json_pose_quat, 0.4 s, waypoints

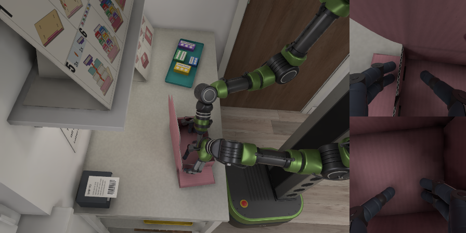R 515 -40 821, 14 -1 -99, 6 -100 2, 41, tips 0 -30 145, 12 28 146, -12 29 146. L 562 101 849, 52 11 -84, 11 -99 -6, 40, tips 0 29 145, 12 -27 147, -12 -28 147. Base. Camera 712 508 1823, -10 -55 -83, -99 8 7
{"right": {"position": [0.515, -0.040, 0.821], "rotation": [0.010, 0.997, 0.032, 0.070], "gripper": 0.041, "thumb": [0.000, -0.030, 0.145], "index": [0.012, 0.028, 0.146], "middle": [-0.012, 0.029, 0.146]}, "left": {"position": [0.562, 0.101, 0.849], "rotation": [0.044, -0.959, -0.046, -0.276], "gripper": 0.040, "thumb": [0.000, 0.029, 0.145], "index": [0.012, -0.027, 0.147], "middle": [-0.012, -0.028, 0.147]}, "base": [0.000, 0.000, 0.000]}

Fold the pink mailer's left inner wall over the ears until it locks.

{"right": {"position": [0.514, -0.042, 0.806], "rotation": [0.003, 0.996, 0.034, 0.077], "gripper": 0.046, "thumb": [0.000, -0.032, 0.146], "index": [0.012, 0.027, 0.146], "middle": [-0.012, 0.035, 0.149]}, "left": {"position": [0.560, 0.097, 0.827], "rotation": [0.035, -0.934, -0.043, -0.352], "gripper": 0.026, "thumb": [0.000, 0.022, 0.145], "index": [0.012, -0.019, 0.147], "middle": [-0.012, -0.020, 0.147]}, "base": [0.000, -0.001, 0.000]}
